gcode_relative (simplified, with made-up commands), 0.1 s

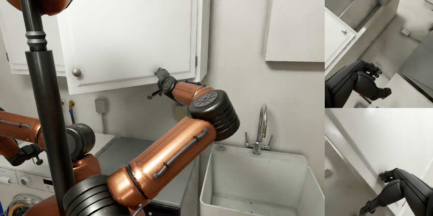R 423 336 1392, 20 79 -58, 12 56 82, 81, tips 13 -11 103, 18 89 104, 3 89 106, -11 90 102. L -22 662 1024, 54 39 -74, -60 -43 -67, 40, tips 13 -13 104, 18 -66 105, 3 -66 105, -11 -66 102. Camera -19 -559 1629, 43 84 -33, 89 -46 -2

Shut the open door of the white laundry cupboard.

T1 G91 G1 X0.5 Y15.8 Z0.6 A0.1 B0.1 C-1.9 S80.6
T2 G91 G1 X0.0 Y0.0 Z0.0 A0.0 B0.0 C0.0 S40.7
